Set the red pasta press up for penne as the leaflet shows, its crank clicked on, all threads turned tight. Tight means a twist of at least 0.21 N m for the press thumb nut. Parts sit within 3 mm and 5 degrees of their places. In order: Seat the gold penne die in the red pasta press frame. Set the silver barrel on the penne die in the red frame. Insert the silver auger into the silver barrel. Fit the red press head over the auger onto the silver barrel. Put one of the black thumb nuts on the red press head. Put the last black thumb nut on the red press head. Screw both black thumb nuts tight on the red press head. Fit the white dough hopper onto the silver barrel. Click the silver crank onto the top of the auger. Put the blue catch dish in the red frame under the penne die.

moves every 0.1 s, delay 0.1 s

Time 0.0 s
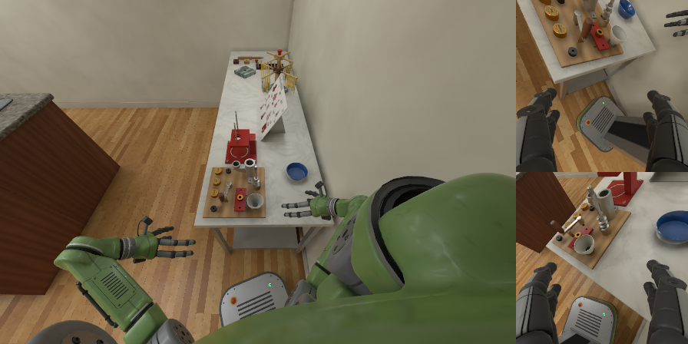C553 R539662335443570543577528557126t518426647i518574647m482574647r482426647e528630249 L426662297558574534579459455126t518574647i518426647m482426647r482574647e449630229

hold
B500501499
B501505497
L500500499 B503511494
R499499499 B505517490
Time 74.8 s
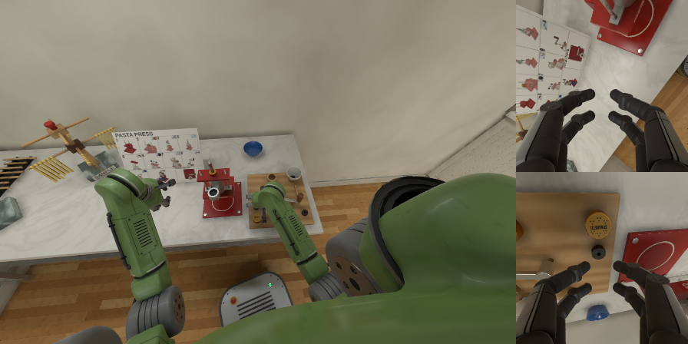C554 R497682347480591537402484488032t519476647i518524646m482524646r482476646e545631255 L406643333483589542539545420020t518519647i518482646m482482646r482518646e441627246

R499505501495497497500
R498510503490495494500
R497513505487494491500
R497515505486493490500
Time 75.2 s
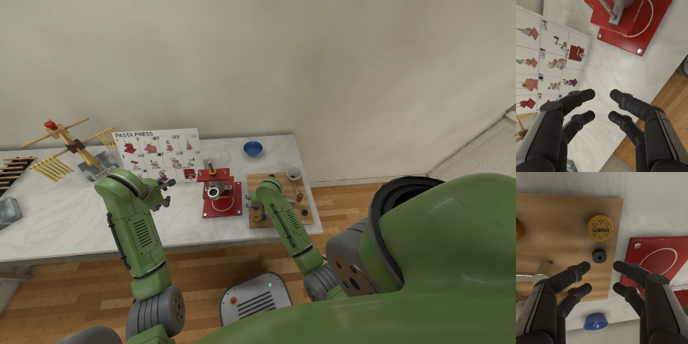C553 R496686348485595526402489484032t519476647i518524646m482524646r482476646e541631263 L406643333483589542539545420020t518519647i518482646m482482646r482518646e441627246

R496515505485493490500
R497515505485493491500
R498518504487494492500
R499522502490496494500
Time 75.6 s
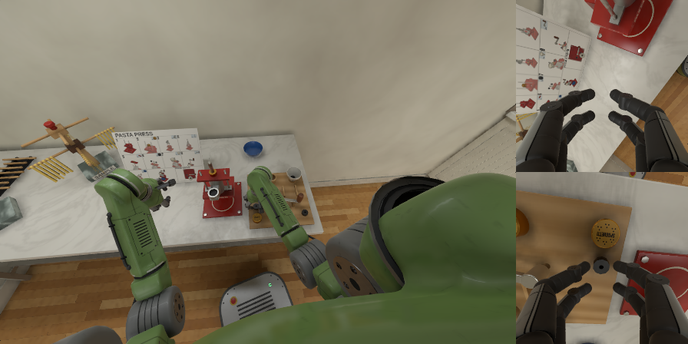C554 R496693349497600505403498476032t519476647i518524646m482524646r482476646e534630277 L406643333483589542539545420020t518519647i518482646m482482646r482518646e442627246

R499522500494498496500
R500519499
R500511499
R501504499
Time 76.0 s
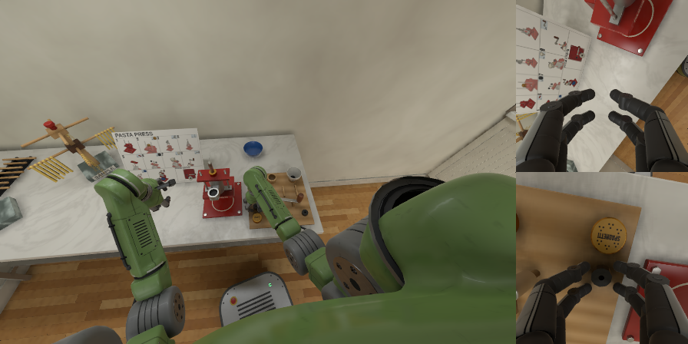C554 R495701349500600500403500474032t519476647i518524646m482524646r482476646e531631281 L406643333483589542539545420020t518519647i518482646m482482646r482518646e442627245

hold
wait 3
R500500499
hold
hold
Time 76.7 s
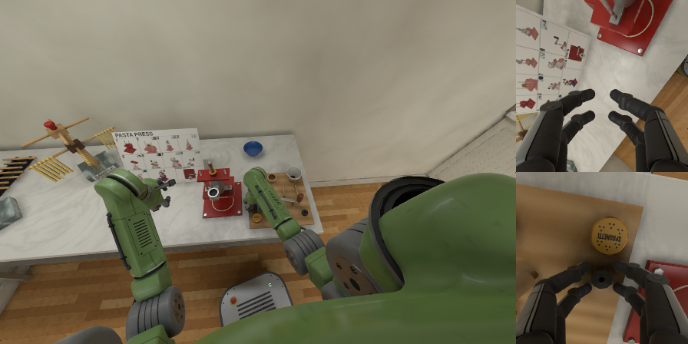C554 R495701349500600500403500474032t519476647i518524646m482524646r482476646e531631281 L406643333483589542539545420020t518519647i518482646m482482646r482518646e441627246

R500499500
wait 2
Rt500505500i500495500m500495500r500504500
hold
Rt500505500r500504500
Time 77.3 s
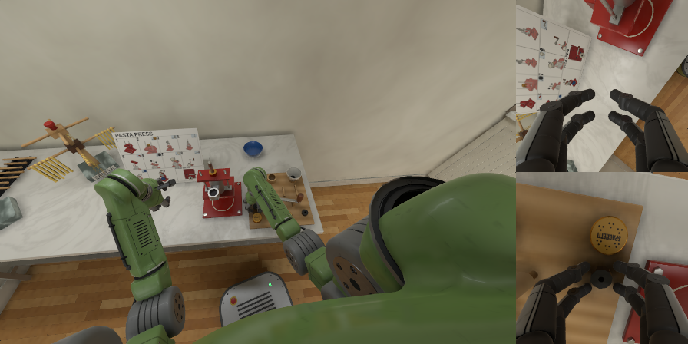C554 R495701349500600500403500474031t519477647i518524646m482524646r482476646e531631281 L406643333483589542539545420020t518519647i518482646m482482646r482518646e441627246

Rt500505500i500495500m500495500r500504500
Rt500505500i500495500m500495500r500504500
Rt500505500r500504500
Rt500505500i500495500m500495500r500504500
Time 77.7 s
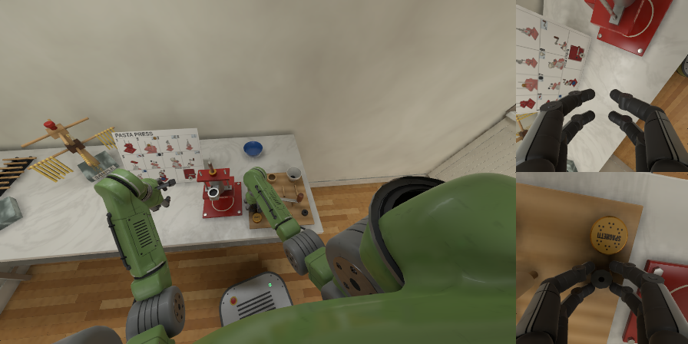C554 R495701349500600500403500474018t519484647i518517646m482518646r482481646e531631282 L406643333483589542539545420020t518519647i518482646m482482646r482518646e441627246

Rt500505500i500495500m500495500r500504500
Rt500501500i500498500r500504500
Ri500501500m500495500r500504500
Rm500495500r500505500
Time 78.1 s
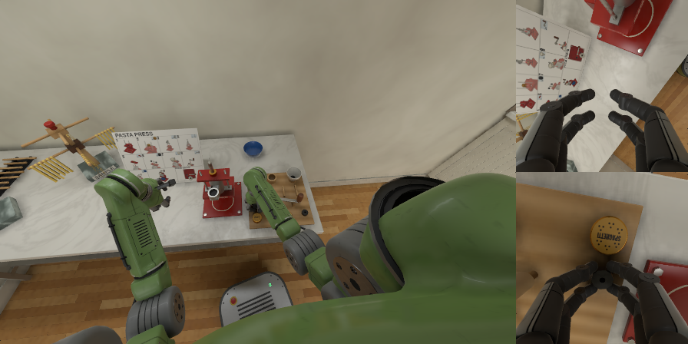C554 R495701349500600500403500474011t519487647i518514647m482513647r482486646e531631282 L406643333483589542539545420020t518519647i518482646m482482646r482518646e441627246

Ri500501500m500494500r500500501
Rm500493500r500499500
Rm500492499
Rt500505498i500494498m500494497r500507497
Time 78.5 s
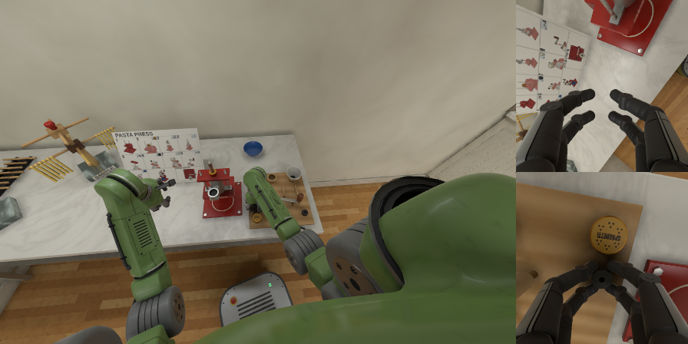C554 R495701349500600500403500474014t519486647i518516647m482510648r482486647e531631282 L406643333483589542539545420020t518519647i518482646m482482646r482518646e441627246

Rt500509497i500489496m500489494r500512496
Rt500510496i500488495m500488493r500514495
Rt499508497i500492497m500491495r500508497
Ri500492497m500491496r500508497
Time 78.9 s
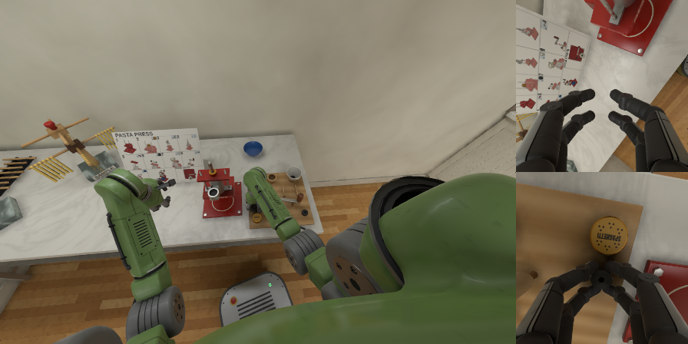C554 R495701349500600500403500474009t519488647i518513646m482507646r482491646e531631281 L406643333483589542539545420020t518519647i518482646m482482646r482518646e441627246

hold
R500494499
R500484499
R500477499
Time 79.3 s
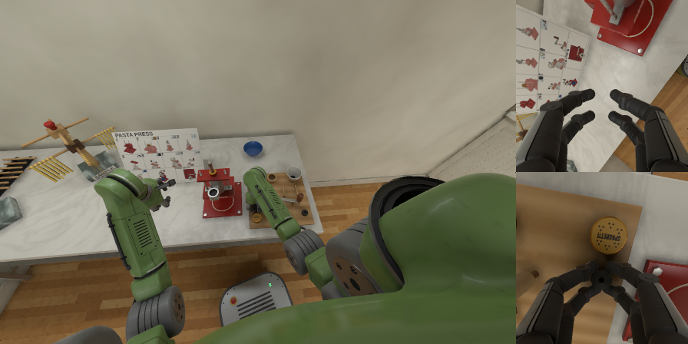C554 R495700349500600500403500474009t519488647i518513646m482507646r482491645e531630281 L406643333483589542539545420020t518519647i518482646m482482646r482518646e442627246

R501475499
R501480499
hold
hold
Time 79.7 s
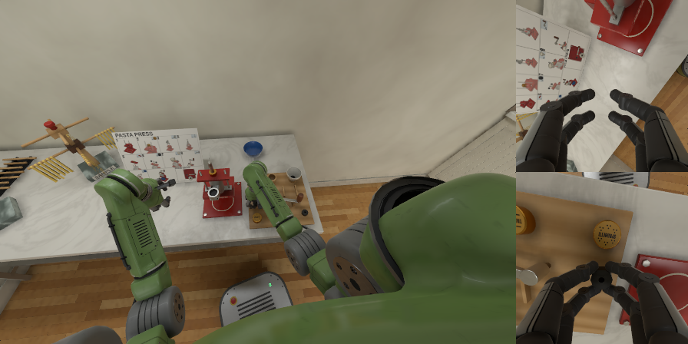C554 R495691349500600500403500474009t519488647i518513646m482507646r482491645e532628281 L406643333483589542539545420020t518519647i518482646m482482646r482518646e441627246

hold
R496487502500498500500
R493473504500497500500
R489458507500496500500
